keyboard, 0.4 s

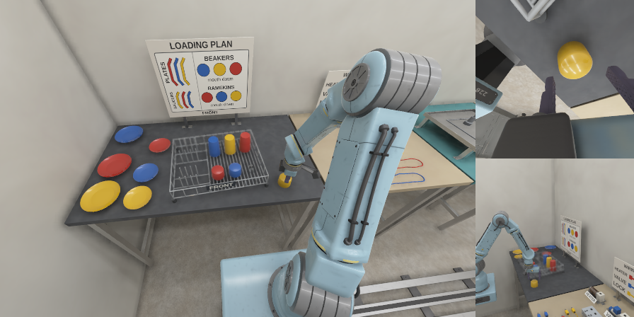R 204 608 445, 0 100 0, 24 1 97, 72. Base. Camera 679, 0 73 68, 100 0 0

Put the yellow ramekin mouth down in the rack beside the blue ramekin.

> a1 f11 w2
